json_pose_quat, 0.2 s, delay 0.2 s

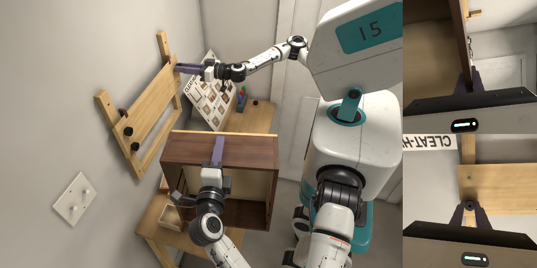R 718 -166 473, 100 9 0, -9 98 17, 29. L 375 203 494, 26 -97 0, 0 0 100, 12. Base. Camera 156 656 1040, 37 -60 -70, -90 -42 -11
{"right": {"position": [0.718, -0.166, 0.473], "rotation": [0.702, 0.029, 0.706, 0.093], "gripper": 0.029}, "left": {"position": [0.375, 0.203, 0.494], "rotation": [0.700, 0.702, 0.094, 0.091], "gripper": 0.012}, "base": [0.000, 0.000, 0.000]}

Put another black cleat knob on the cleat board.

{"right": {"position": [0.719, -0.166, 0.475], "rotation": [0.610, 0.305, 0.636, 0.362], "gripper": 0.000}, "left": {"position": [0.375, 0.203, 0.498], "rotation": [0.703, 0.699, 0.094, 0.091], "gripper": 0.000}}
